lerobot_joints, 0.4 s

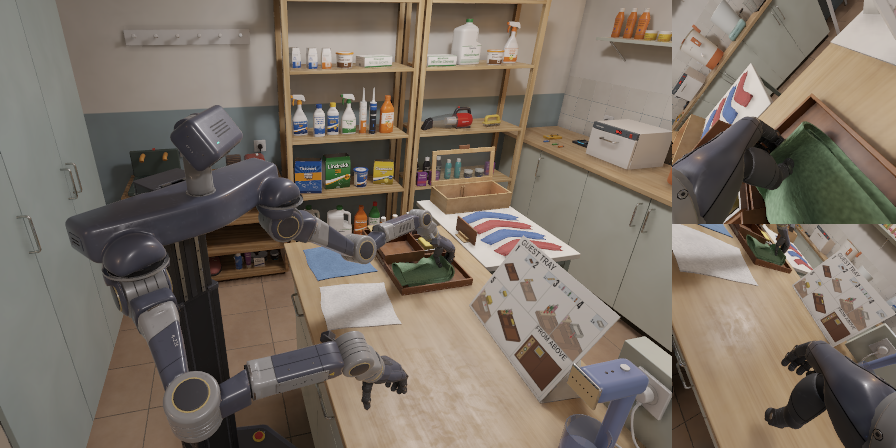R joints 13 75 -84 71 92 -58 -31, 506 82 114, 0 0 -100, 12 99 0, 68, tips 15 5 124, 21 88 125, 4 88 125, -13 88 122, -27 87 110. L joints 67 62 20 29 -3 -56 -35, 324 821 38, -8 5 -100, -67 -74 1, 5, tips 17 -42 122, 22 -63 128, 4 -61 124, -12 -60 122, -29 -105 101. Torso joints 621. Base. Camera 872 -571 927, -54 71 -45, 79 61 1
{"right_j1.pos": 13.1, "right_j2.pos": 75.0, "right_j3.pos": -83.7, "right_j4.pos": 71.0, "right_j5.pos": 91.8, "right_j6.pos": -58.1, "right_j7.pos": -31.0, "right_grip.pos": 71, "right_thumb_x.pos": 15.0, "right_thumb_y.pos": 5.5, "right_thumb_z.pos": 124.3, "right_index_x.pos": 20.8, "right_index_y.pos": 88.3, "right_index_z.pos": 125.3, "right_middle_x.pos": 3.8, "right_middle_y.pos": 88.2, "right_middle_z.pos": 125.4, "right_ring_x.pos": -12.8, "right_ring_y.pos": 88.3, "right_ring_z.pos": 121.5, "right_little_x.pos": -26.9, "right_little_y.pos": 87.4, "right_little_z.pos": 109.6, "left_j1.pos": 66.7, "left_j2.pos": 61.7, "left_j3.pos": 20.1, "left_j4.pos": 29.2, "left_j5.pos": -2.5, "left_j6.pos": -55.5, "left_j7.pos": -35.0, "left_grip.pos": 6, "left_thumb_x.pos": 17.4, "left_thumb_y.pos": -41.6, "left_thumb_z.pos": 121.5, "left_index_x.pos": 22.4, "left_index_y.pos": -62.6, "left_index_z.pos": 127.5, "left_middle_x.pos": 3.8, "left_middle_y.pos": -61.4, "left_middle_z.pos": 123.5, "left_ring_x.pos": -12.3, "left_ring_y.pos": -59.9, "left_ring_z.pos": 121.5, "left_little_x.pos": -28.6, "left_little_y.pos": -105.0, "left_little_z.pos": 101.0, "t1.pos": 621.1, "forward.pos": 0.0, "left.pos": 0.0, "turn_left.pos": 0.0}

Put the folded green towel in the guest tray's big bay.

{"right_j1.pos": 13.0, "right_j2.pos": 75.1, "right_j3.pos": -83.7, "right_j4.pos": 70.9, "right_j5.pos": 91.8, "right_j6.pos": -58.2, "right_j7.pos": -31.0, "right_grip.pos": 71, "right_thumb_x.pos": 15.0, "right_thumb_y.pos": 5.2, "right_thumb_z.pos": 124.3, "right_index_x.pos": 20.7, "right_index_y.pos": 88.5, "right_index_z.pos": 125.2, "right_middle_x.pos": 3.9, "right_middle_y.pos": 88.4, "right_middle_z.pos": 125.4, "right_ring_x.pos": -12.7, "right_ring_y.pos": 88.2, "right_ring_z.pos": 121.5, "right_little_x.pos": -27.6, "right_little_y.pos": 90.3, "right_little_z.pos": 108.8, "left_j1.pos": 67.0, "left_j2.pos": 62.4, "left_j3.pos": 20.1, "left_j4.pos": 27.0, "left_j5.pos": -2.6, "left_j6.pos": -54.3, "left_j7.pos": -34.9, "left_grip.pos": 0, "left_thumb_x.pos": 20.4, "left_thumb_y.pos": -71.5, "left_thumb_z.pos": 104.7, "left_index_x.pos": 19.1, "left_index_y.pos": -33.1, "left_index_z.pos": 114.6, "left_middle_x.pos": 4.6, "left_middle_y.pos": -55.1, "left_middle_z.pos": 120.5, "left_ring_x.pos": -11.5, "left_ring_y.pos": -55.3, "left_ring_z.pos": 119.6, "left_little_x.pos": -28.4, "left_little_y.pos": -104.6, "left_little_z.pos": 101.6, "t1.pos": 620.9, "forward.pos": 0.0, "left.pos": 0.0, "turn_left.pos": 0.0}
